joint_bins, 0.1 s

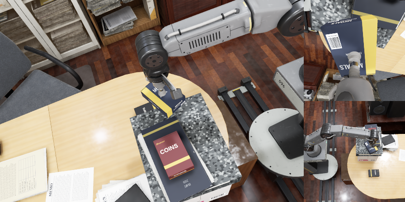R joints 3 39 -7 58 4 83 54, 645 -67 1140, 1 0 -100, 89 46 1, 0. Torso joints 522. Camera 711 367 1811, -3 -53 -85, -93 34 -17

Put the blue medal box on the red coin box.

120 133 126 118 129 133 150 0 128
